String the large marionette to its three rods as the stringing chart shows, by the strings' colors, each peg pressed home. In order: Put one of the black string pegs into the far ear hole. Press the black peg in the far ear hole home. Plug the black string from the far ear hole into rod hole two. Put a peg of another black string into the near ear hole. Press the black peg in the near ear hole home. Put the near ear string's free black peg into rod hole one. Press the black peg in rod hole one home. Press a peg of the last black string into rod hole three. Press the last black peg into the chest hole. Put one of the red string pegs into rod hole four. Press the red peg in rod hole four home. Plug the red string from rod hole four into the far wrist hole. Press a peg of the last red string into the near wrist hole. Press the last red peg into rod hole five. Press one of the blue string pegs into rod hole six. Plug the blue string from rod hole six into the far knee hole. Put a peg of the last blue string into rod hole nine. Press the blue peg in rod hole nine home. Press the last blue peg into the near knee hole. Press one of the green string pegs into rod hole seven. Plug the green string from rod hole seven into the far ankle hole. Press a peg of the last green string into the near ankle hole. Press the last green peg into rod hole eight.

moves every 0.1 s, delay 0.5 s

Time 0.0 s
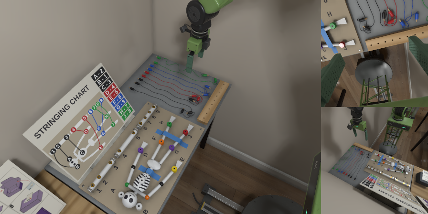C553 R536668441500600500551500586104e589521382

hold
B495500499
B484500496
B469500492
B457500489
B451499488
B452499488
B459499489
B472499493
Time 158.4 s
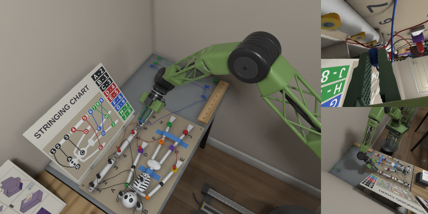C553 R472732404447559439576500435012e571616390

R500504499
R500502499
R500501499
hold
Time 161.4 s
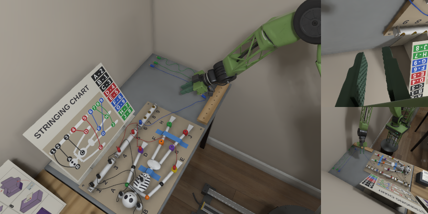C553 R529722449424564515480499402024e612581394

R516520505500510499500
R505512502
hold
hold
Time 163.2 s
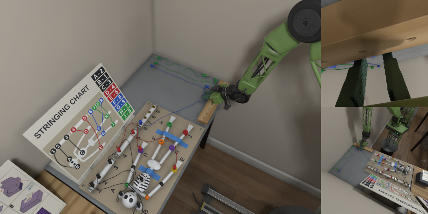C553 R555743457437565543444500417024e612591405

hold
hold
hold
hold
hold
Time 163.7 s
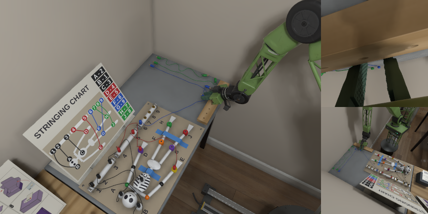C553 R555743457437565543443500418023e612591405

hold
hold
R499493499502497499500
R497485497505494498500
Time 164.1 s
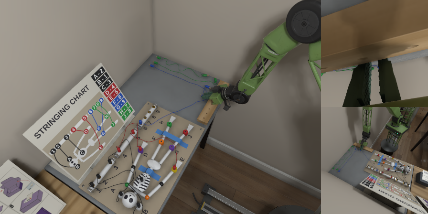C553 R555743457437565543443500417012e612591405

R494480493509488496500
R490479488512483494500
R487480484514479493500
R485482481515477492500
R484486480516476492500
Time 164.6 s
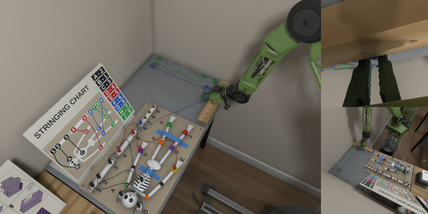C553 R554740457436564543447504415012e613589403

R484487479517475493500
R484489480517476493500
R483489479517476494500
R483489478517476494500
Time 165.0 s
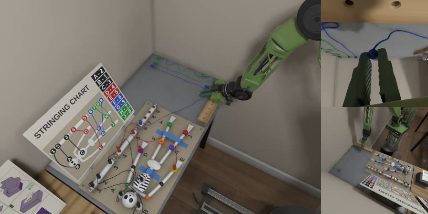C553 R549732450431563536476526407012e615582397

R483491479517476494500
R483491478517476495500
R483491477517476496500
R483490477518476496500
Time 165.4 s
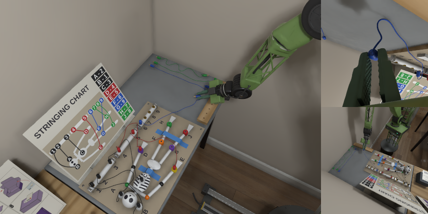C553 R542726441426562526514551415012e614579392

R482491477518476497500
R482492477518476497500
R483492478518476498500
R483492477518476499500
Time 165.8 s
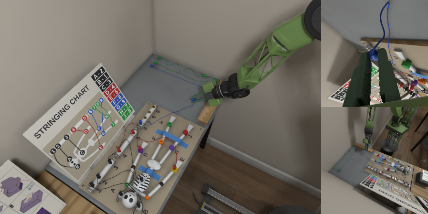C553 R534722431424563515545568442012e612576387

R483494477518476499500
R483495477518477499500
R483495477518477499500
R483496478518476500500
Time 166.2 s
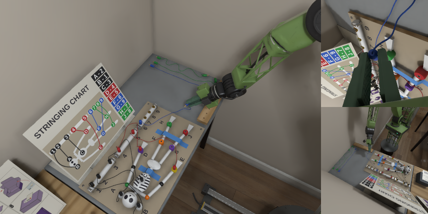C553 R527718421423564505562576483012e609574381

R484497478518476500500
R484499478518476500500
R485500478518476501500
R485501480518476502500
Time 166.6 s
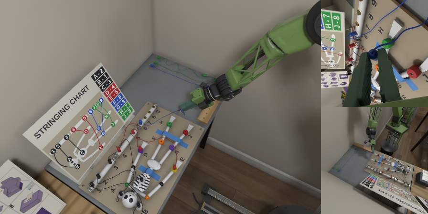C553 R519716411424565495562574528012e606573376

R485502480517476502500
R486504480517476501500
R486506480517475502500
R487507481517475502500
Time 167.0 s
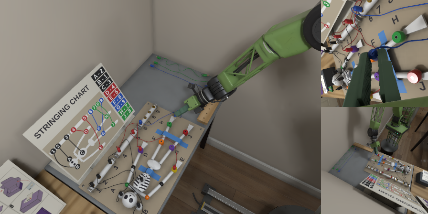C553 R512715401427567486543561567012e602573372

R487509481517476503500
R487510481517476503500
R488512483516475503500
R490514485515476503500
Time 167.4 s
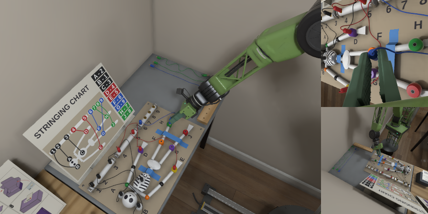C553 R506717393432570478512540591012e596574369

R492516487513479502500
R494515490509485501500
R497512495505491501500
R499507499502496501500
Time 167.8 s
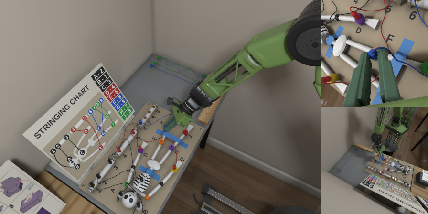C553 R500721384438574472475515595012e590577366

R500502500501499500500
hold
R500500500500500500500
hold
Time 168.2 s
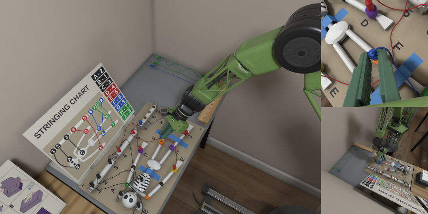C553 R498727380444576469452501588012e585582365

R500503500
R501505500
R500508500
R500508500
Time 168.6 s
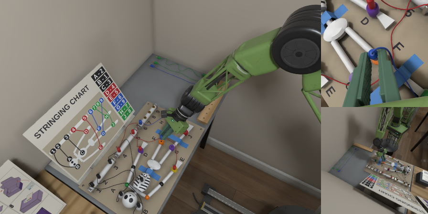C553 R498728380444577469451500587012e584582365

R500509500
R500509500
R500509500
R500510500
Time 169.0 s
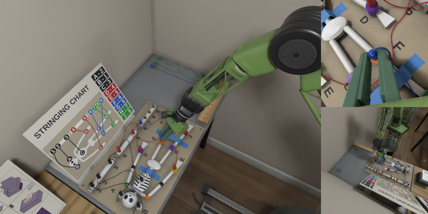C553 R498730380444577468451500587012e583583366

R499511500
R499513499
R499512499
hold
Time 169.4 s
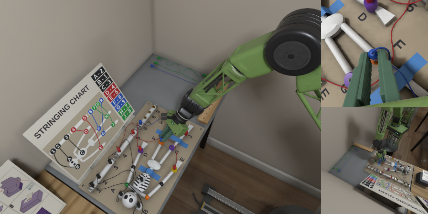C553 R498733380443576468451500587012e582585367

R500504500
R500501500
R500500500
hold
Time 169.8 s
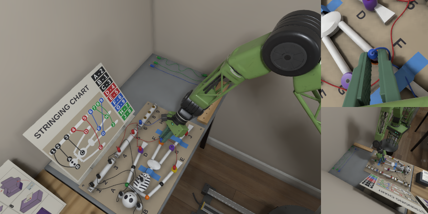C553 R497735380443576468451500587012e581587368

hold
R500499500500500500510
R500499500500500500509
hold
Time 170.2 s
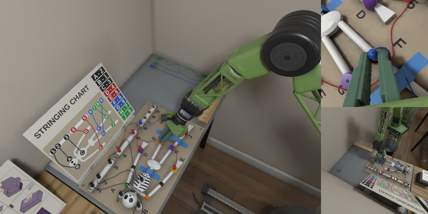C553 R498735380444576468451500587012e581587368

hold
hold
hold
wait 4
R504495502
